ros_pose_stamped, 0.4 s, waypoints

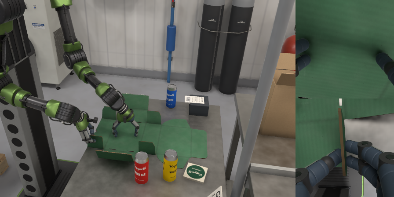R 337 -152 60, 31 8 -95, 6 -100 -6, 0, tips 0 -8 145, 12 7 147, -12 7 146. L 475 -26 19, 0 -1 -100, 99 16 0, 88, tips 0 51 146, 12 -54 146, -12 -54 146. Base. Camera 797 -1140 943, -16 84 -52, 98 19 1
right_pose: {position: {x: 0.3372, y: -0.1520, z: 0.0600}, orientation: {x: -0.987, y: -0.024, z: -0.156, w: 0.036}}
right_gripper: {position: 0.0000}
right_thumb: {thumb_x: 0.0000, thumb_y: -0.0084, thumb_z: 0.1449}
right_index: {index_x: 0.0115, index_y: 0.0071, index_z: 0.1465}
right_middle: {middle_x: -0.0115, middle_y: 0.0067, middle_z: 0.1461}
left_pose: {position: {x: 0.4753, y: -0.0263, z: 0.0185}, orientation: {x: 0.646, y: 0.763, z: -0.005, w: 0.006}}
left_gripper: {position: 0.0877}
left_thumb: {thumb_x: 0.0000, thumb_y: 0.0511, thumb_z: 0.1455}
left_index: {index_x: 0.0115, index_y: -0.0539, index_z: 0.1457}
left_middle: {middle_x: -0.0115, middle_y: -0.0536, middle_z: 0.1460}
base: {forward: 0.0000, left: 0.0000, turn_left: 0.000}

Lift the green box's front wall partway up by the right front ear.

right_pose: {position: {x: 0.3704, y: -0.1480, z: 0.0793}, orientation: {x: -0.990, y: -0.024, z: -0.137, w: 0.038}}
right_thumb: {thumb_x: 0.0000, thumb_y: 0.0026, thumb_z: 0.1395}
right_index: {index_x: 0.0115, index_y: -0.0029, index_z: 0.1415}
right_middle: {middle_x: -0.0115, middle_y: -0.0028, middle_z: 0.1423}
left_pose: {position: {x: 0.4736, y: -0.0251, z: 0.0077}, orientation: {x: 0.643, y: 0.766, z: 0.000, w: 0.011}}
left_gripper: {position: 0.0880}
left_thumb: {thumb_x: 0.0000, thumb_y: 0.0531, thumb_z: 0.1456}
left_index: {index_x: 0.0115, index_y: -0.0519, index_z: 0.1469}
left_middle: {middle_x: -0.0115, middle_y: -0.0525, middle_z: 0.1462}
base: {forward: -0.0001, left: 0.0000, turn_left: 0.000}
